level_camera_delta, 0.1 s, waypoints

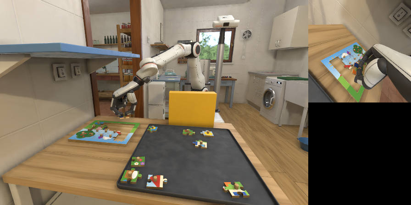R -167 282 773, -3 100 -2, -99 -4 -13, 0, tips 25 51 154, 26 78 156, 9 64 89, -14 61 79, -31 60 72. Base. Camera 377, 0 26 97, 100 1 0

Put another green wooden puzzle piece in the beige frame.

R453524513502529502501t501507497i501495497m500500500r500500500l501499501 B500501500
